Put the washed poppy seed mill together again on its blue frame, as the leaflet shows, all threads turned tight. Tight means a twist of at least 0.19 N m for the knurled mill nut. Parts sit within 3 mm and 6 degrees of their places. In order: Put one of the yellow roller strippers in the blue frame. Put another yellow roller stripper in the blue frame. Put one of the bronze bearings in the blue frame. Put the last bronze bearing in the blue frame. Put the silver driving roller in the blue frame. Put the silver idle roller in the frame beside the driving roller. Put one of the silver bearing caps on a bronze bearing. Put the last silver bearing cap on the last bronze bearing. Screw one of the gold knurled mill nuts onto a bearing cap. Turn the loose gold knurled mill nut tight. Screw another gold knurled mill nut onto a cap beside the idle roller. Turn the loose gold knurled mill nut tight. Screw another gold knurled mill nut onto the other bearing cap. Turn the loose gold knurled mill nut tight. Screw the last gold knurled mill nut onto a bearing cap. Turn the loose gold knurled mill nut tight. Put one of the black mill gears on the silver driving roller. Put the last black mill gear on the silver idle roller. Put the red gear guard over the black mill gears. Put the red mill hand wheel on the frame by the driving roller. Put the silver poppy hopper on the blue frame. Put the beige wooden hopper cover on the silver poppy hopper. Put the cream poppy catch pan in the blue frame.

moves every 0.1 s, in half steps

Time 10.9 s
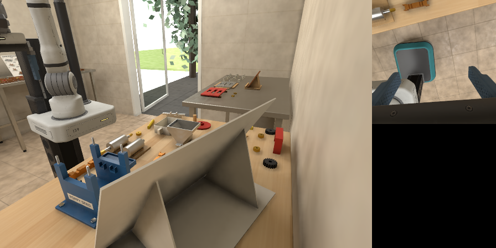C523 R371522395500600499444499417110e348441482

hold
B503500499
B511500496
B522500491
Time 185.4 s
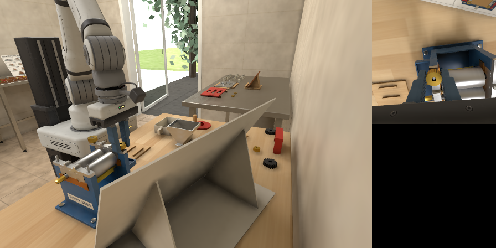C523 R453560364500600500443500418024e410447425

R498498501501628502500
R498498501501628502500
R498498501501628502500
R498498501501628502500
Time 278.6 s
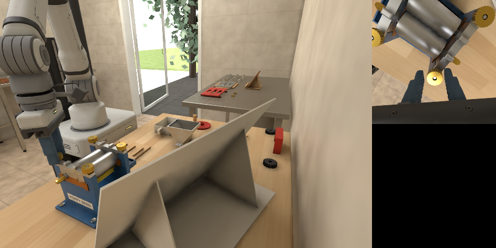C523 R418560353500600500537500407032e398446423

R500500500499372498500
R498500501499372498500
R498500501498370501500
R500500500498372501500
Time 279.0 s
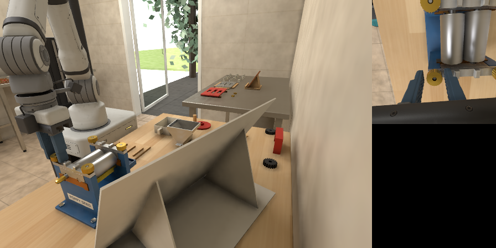C523 R418560353500600499596500471032e397446424

R500500500500398500468
R500498500500446500500
hold
hold
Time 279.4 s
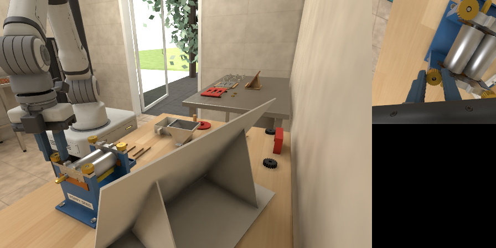C523 R418560353500600499600500506024e398446424

R500500500
hold
R500500500502526499500
R500500500502574499500
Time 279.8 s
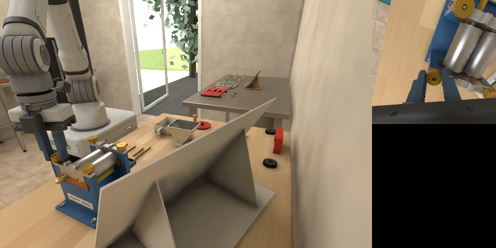C523 R418560353500600500600500494023e398446424

R500500500500612500500
R500500500500626500500
R500500500500628500500
R498500501500628500500
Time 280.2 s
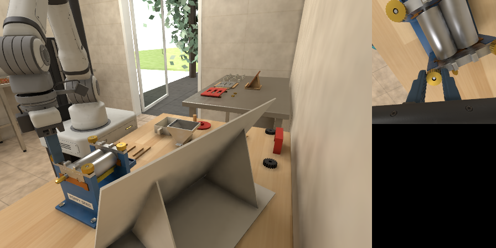C523 R418560352500600499559499420023e398446424

R498500501500628500500
R498500501500630500500
R498500501500630500500
R497500502500628500500
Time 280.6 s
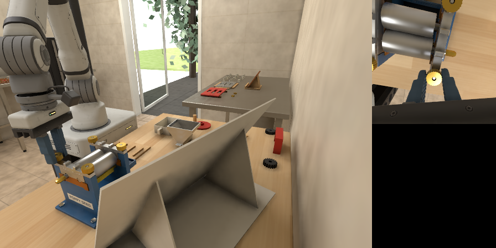C523 R418560352500600499474499404023e398446424

R497500502502628499500
R498500504502628499500
R498500504503628501500
R498500504503628501500
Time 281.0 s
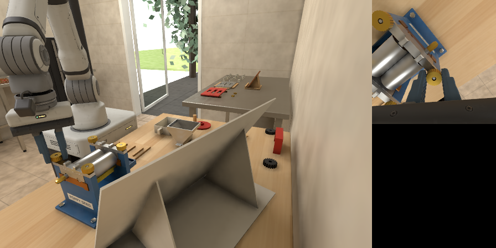C523 R418560352500600499408500460023e397446424

R498500504503628501500
R499500506502628499500
R501500504502628499500
R501500504502630499500
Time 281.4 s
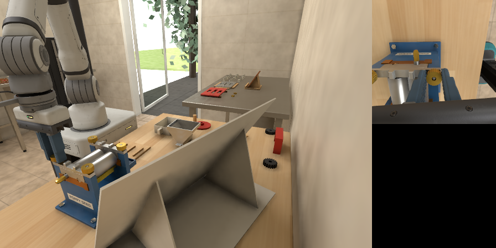C523 R418560352500600499411501546023e397446424

R501500504502628499500
R501500504502628499500
R502500503502628499500
R502500503502630499500
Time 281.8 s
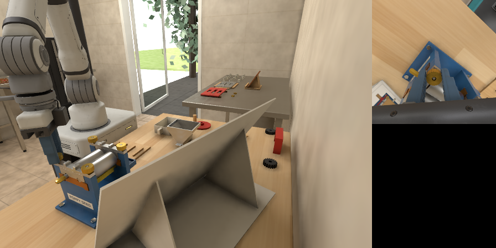C523 R418560352500600499481501598023e398446424

R502498503502628499500
R502498503502628499500
R501498502502628499500
R503498501500628500500
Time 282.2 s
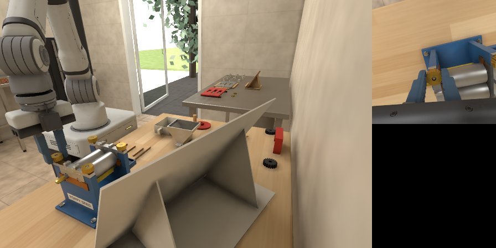C523 R418560352500600499565500576023e397446424

R503498501500602500500
R503498501500554500500
R501498502500516500500
hold
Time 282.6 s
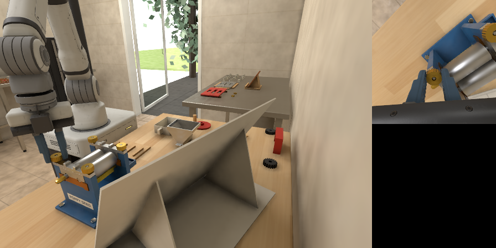C523 R418560352500600499587500549023e398446424

hold
R500498500500500500510
R500498500500500500509
hold
hold
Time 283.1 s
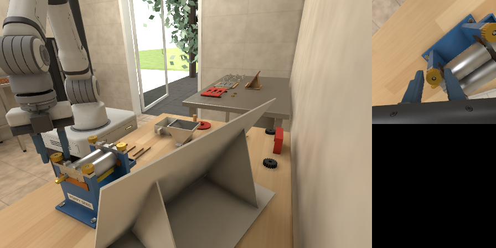C523 R418560352500600499587500549032e397446424

R500500500500472500500
R500500500500424500500
R500500500500388500500
R500500500500374500500
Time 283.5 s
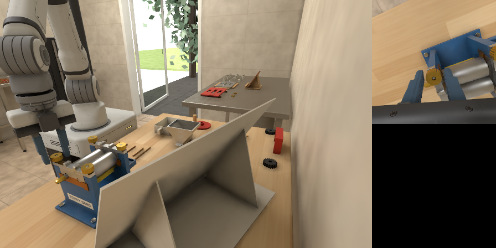C523 R418560352500600499558500581032e397446424

R500500500500372500500
R500500500500372500500
R500500500500372500500
R500500500500372500500
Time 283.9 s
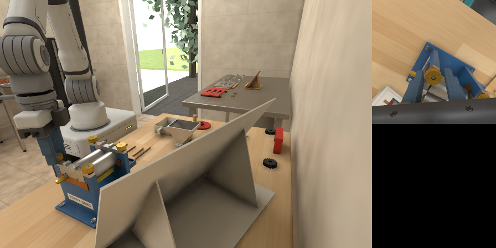C523 R418560352500600499473501596032e398446424

R500500500500372500500
R500500500500372500500
R500500500500372500500
R500500500500372500500
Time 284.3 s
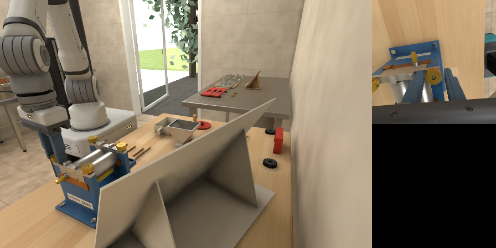C523 R418560352500600499408501539032e397446424

R500498500500372500500
R500498500500372500500
R500500500500370500500
R500500500500370500500
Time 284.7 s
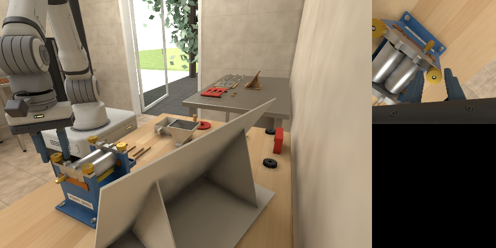C523 R418560352501600499412500452032e397446424

R500500500500372500500
R500500500500372500500
R500500500500372500500
R500500500500372500500
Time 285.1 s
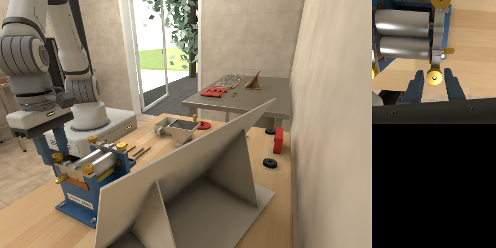C523 R418560352500600500482500402032e398446423

R500500500498372501500
R500500500497372499500
R500498500499372498500
R500498500500372500500
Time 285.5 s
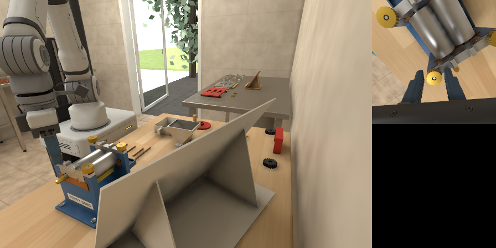C523 R418560352501600499566499425032e397446424

R500500500500372500500
R500500500500372500500
R500500500500398500468
R500500500500446500500
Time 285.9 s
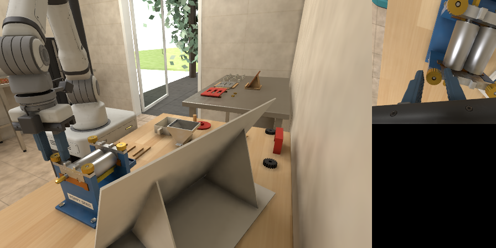C523 R418560352500600500600500499031e398446424

R500500500500484500500
hold
hold
hold
R500500500500528500500
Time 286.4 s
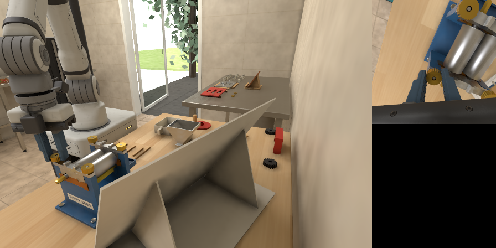C523 R418560352500600500600500506024e398446423

R500500500500574500500
R500500500500612500500
R500500500500626500500
R500500500500628500500
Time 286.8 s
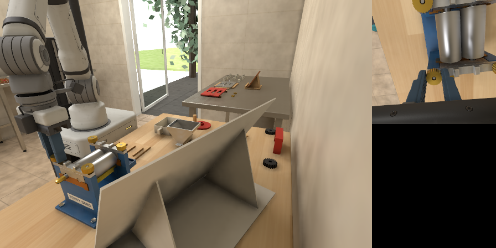C523 R418560352500600500583500444024e398446424

R498500501500628500500
R498500501500628500500
R498500501500628500500
R498500501500628500500
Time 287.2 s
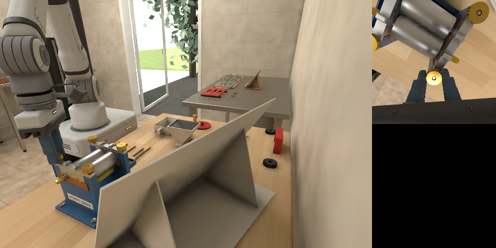C523 R418560352500600499508499400024e397446424

R499500503502628499500
R499500503503628501500
R499500503503630501500
R499500503503628501500
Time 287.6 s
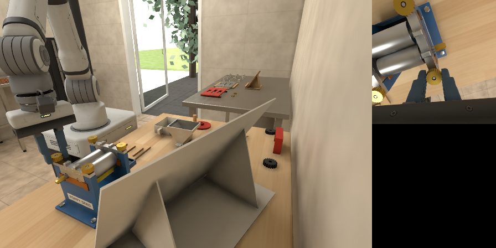C523 R418560352500600499427500432024e398446424

R499498503502628499500
R499498503502628499500
R499498503502630499500
R499498503502628499500
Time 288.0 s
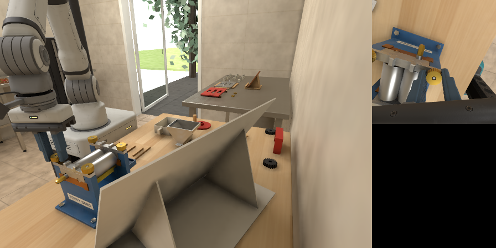C523 R418560352500600499401500515023e398446424

R499498503502628499500
R499498503500628500500
R499498503500630500500
R501498502502628499500
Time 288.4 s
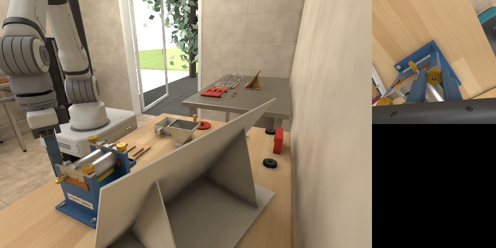C523 R418560352500600499450501586023e398446424

R501498502502628499500
R501498502500628500500
R501498502500628500500
R501498502500628500500
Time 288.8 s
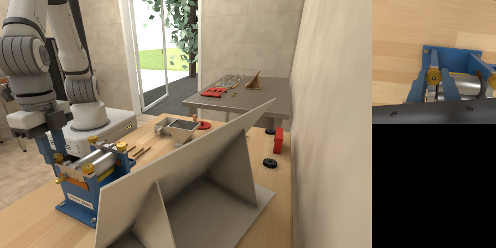C523 R418560352500600499536501593023e398446424

R501498502500630500500
R501498502502602499500
R501498502502554499500
hold
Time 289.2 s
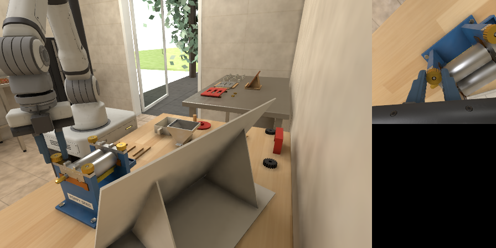C523 R418560352500600499587500550023e397446424

R501498502500502500500
hold
hold
R501498502500500500510
R501498502500500500509
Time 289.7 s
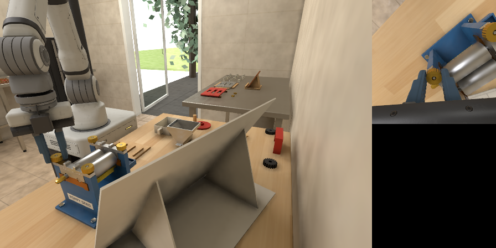C523 R418560352500600499587500549026e398446424

hold
hold
R499500498500492500500
R500500500500452500500
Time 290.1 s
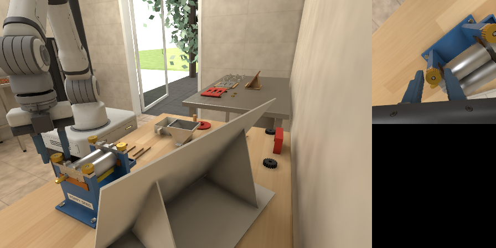C523 R418560352500600499585500553032e398446424

R500500500500406500500
R500500500500382500500
R500500500500376500500
R500500500500376500500
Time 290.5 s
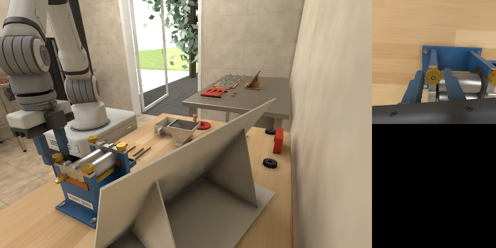C523 R418560352500600499520501598032e398446424

R500500500500376500500
R500500500500376500500
R500498500500376500500
R500498500500376500500
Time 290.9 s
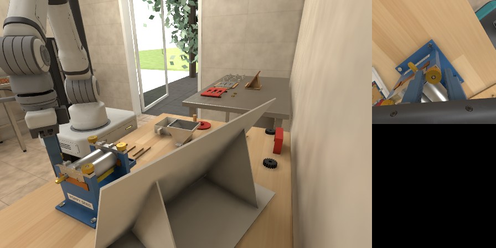C523 R418560352500600499439501579032e398446424

R500500500500376500500
R500500500500376500500
R500500500500376500500
R498500501500376500500
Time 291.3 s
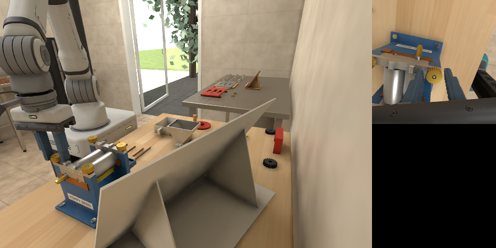C523 R418560352500600499400500504032e398446424

R498500501500378500500
R500500500500378500500
R500498500500376500500
R500500500500376500500
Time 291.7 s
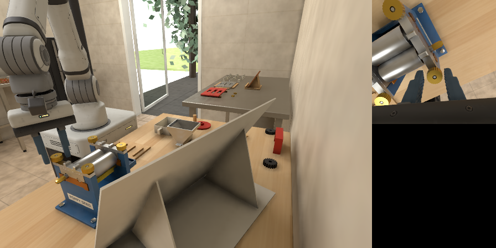C523 R418560353500600500432500427032e398446424

R500500500500376500500
R500500500500376500500
R500500500500376500500
R500500500500376500500
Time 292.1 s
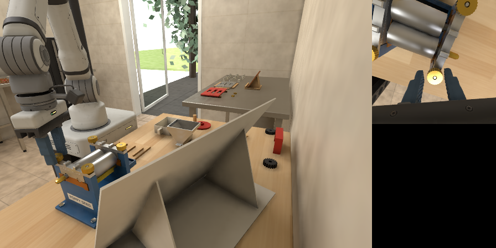C523 R418560353500600500512500401032e398446424

R500500500499384498468
R500498500499424498500
hold
hold
